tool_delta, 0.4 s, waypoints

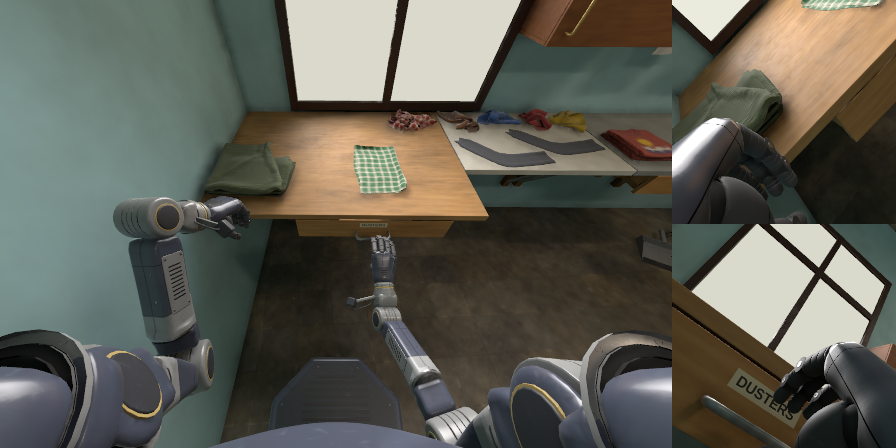R 133 662 418, 0 38 93, 0 -93 38, 37, tips 15 21 125, 21 73 126, 4 73 125, -13 73 121, -28 75 109. L -252 476 354, 2 100 8, -26 9 -96, 21, tips 15 -29 124, 21 -65 126, 4 -65 125, -12 -65 121, -28 -67 109. Base. Head 0 52. Camera 1347, 0 79 62, 100 0 0

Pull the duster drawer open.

R501499549500500500501t500499500i500500500m500500500l500500500 L500500500500500500499t500500500i500500500m500500500r500500500l500500501 B500500500
